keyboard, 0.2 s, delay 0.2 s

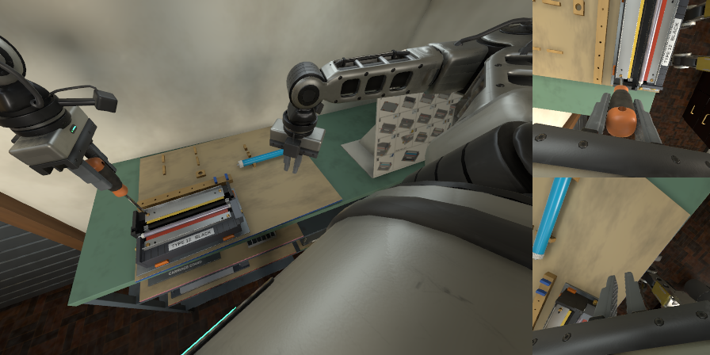R 67 350 317, -1 100 0, 93 1 -38, 13. L -322 274 224, 1 100 0, 31 0 -95, 33. Base. Head -38 51. Camera 499, 0 78 63, 100 0 0

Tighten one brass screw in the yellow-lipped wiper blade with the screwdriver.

L> f6 e1 x33
